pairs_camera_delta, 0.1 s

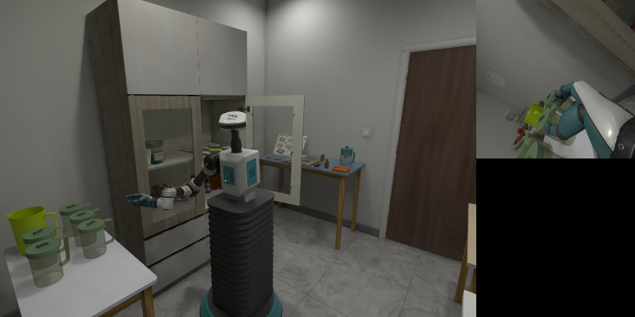R -645 245 1451, -84 5 -54, -54 -18 82, 44, tips 15 17 124, 24 76 125, 6 77 126, -10 40 66, -21 39 60. Base. Camera 1558, -1 -97 -23

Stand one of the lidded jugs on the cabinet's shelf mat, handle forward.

position x=+3 y=+27 z=-11 rotation rx=-0.1 ry=-2.8 rz=-0.7 grip=+1 thumb thumb_x=+0 thumb_y=+0 thumb_z=+0 middle middle_x=+0 middle_y=+0 middle_z=+0 little little_x=+0 little_y=+0 little_z=+0 | base forward=+0 left=+0 turn_left=+0.0
